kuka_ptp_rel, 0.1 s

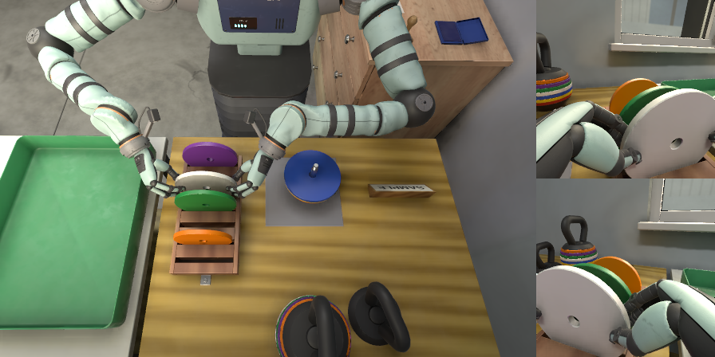R joints 29 71 -27 124 63 -40 86, 501 -185 92, 9 70 -71, 100 -6 6, 3, tips 12 31 104, 20 47 105, 5 47 105. L joints 68 40 -68 117 33 -66 140, 500 -63 90, 8 -74 -67, -100 -7 -5, 3, tips 12 -32 104, 21 -48 105, 5 -48 106. Torso joints 179. Base. Camera 773 9 715, -42 2 -91, 0 100 2

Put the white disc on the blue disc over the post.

R: PTP_REL {A1 2.43, A2 1.08, A3 0.10, A4 0.72, A5 2.57, A6 -2.08, A7 1.67}
R: GRIP(0.0)
L: PTP_REL {A1 2.03, A2 1.34, A3 0.69, A4 1.01, A5 3.54, A6 -0.75, A7 0.15}
L: GRIP(0.0)
